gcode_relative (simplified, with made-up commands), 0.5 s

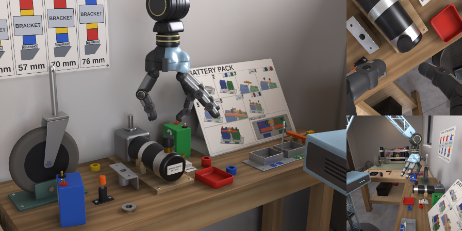R 520 402 970, 0 0 -100, -45 -89 0, 49, tips 0 -40 176, 30 124 157, 0 32 178, -30 124 157. Camera -509 786 1286, 89 -35 -28, -36 -93 1

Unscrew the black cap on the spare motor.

G91 G1 X3.5 Y-4.0 Z-3.3 A0.2 B0.1 C-11.7 S38.0
M100 (thumb) 0.0 2.9 0.8
M100 (index) 0.0 2.6 -2.3
M100 (middle) 0.0 8.7 1.7
M100 (ring) 0.0 2.6 -2.3
